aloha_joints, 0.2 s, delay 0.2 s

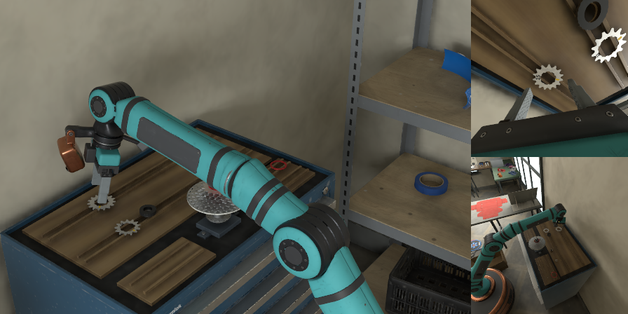R joints 24 33 48 11 91 -56, 931 -336 56, 19 13 -97, -55 83 0, 70. Camera 216 1048 1073, 23 -82 -52, -96 -26 -1
[0.415, 0.582, 0.836, 0.195, 1.592, -0.982, 0.64]

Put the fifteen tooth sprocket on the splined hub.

[0.419, 0.587, 0.839, 0.214, 1.591, -1.041, 0.64]
